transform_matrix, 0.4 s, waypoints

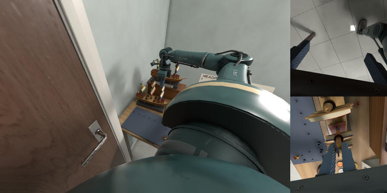R 362 -563 235, -1 -1 -100, 30 -95 1, 13. L 76 426 76, -1 1 -100, -1 -100 -1, 110. Base. Head -49 41. Camera 85 -63 621, 49 -57 -66, -75 -66 0
right matrix: 0.955 0.297 -0.006 0.362 0.297 -0.955 -0.008 -0.563 -0.008 0.006 -1.000 0.235; gripper: 0.013
left matrix: 1.000 -0.008 -0.011 0.076 -0.008 -1.000 0.015 0.426 -0.011 -0.015 -1.000 0.076; gripper: 0.110
base: 0.000 0.000 0.000
head: -0.854 0.722

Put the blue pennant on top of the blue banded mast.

right matrix: 0.954 0.299 -0.017 0.363 0.299 -0.954 -0.005 -0.563 -0.018 0.000 -1.000 0.233; gripper: 0.010
